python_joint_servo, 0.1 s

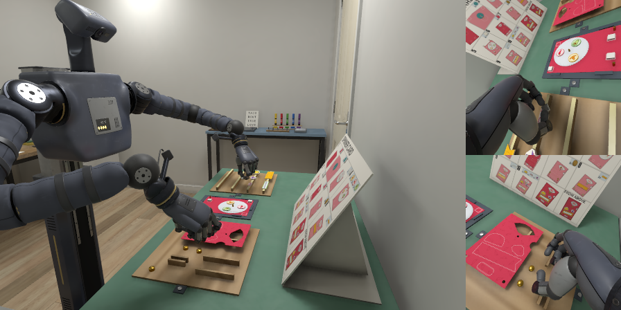R joints 38 52 -45 109 60 -62 39, 521 -183 59, -16 32 -94, 97 20 -9, 17, tips 17 25 106, 17 70 107, 7 44 75, -10 40 66, -21 39 60. L joints 45 68 -59 104 83 -47 -18, 508 288 43, 0 -1 -100, -69 72 -1, 3, tips 18 -33 107, 18 -58 107, 6 -45 63, -11 -43 56, -22 -42 51. Torso joints 676. Camera 798 -727 412, -31 92 -24, 95 31 -2
right.servo_j([0.659, 0.903, -0.791, 1.898, 1.040, -1.081, 0.676])
right.gripper.move(0.017)
right.move_thumb(0.017, 0.025, 0.106)
right.move_index(0.017, 0.070, 0.107)
right.move_middle(0.007, 0.044, 0.075)
right.move_ring(-0.010, 0.040, 0.066)
right.move_little(-0.021, 0.039, 0.060)
left.servo_j([0.792, 1.184, -1.029, 1.814, 1.454, -0.820, -0.318])
left.gripper.move(0.003)
left.move_thumb(0.018, -0.033, 0.107)
left.move_index(0.018, -0.058, 0.107)
left.move_middle(0.006, -0.045, 0.063)
left.move_ring(-0.011, -0.043, 0.056)
left.move_little(-0.022, -0.042, 0.051)
torso.move(0.676)

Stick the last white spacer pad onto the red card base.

right.servo_j([0.658, 0.903, -0.791, 1.897, 1.041, -1.079, 0.675])
right.move_thumb(0.018, 0.024, 0.106)
right.move_index(0.017, 0.069, 0.107)
left.servo_j([0.760, 1.027, -0.978, 1.905, 1.022, -0.933, 0.235])
left.gripper.move(0.000)
left.move_thumb(0.018, -0.039, 0.104)
left.move_index(0.019, -0.052, 0.105)
left.move_little(-0.022, -0.042, 0.050)
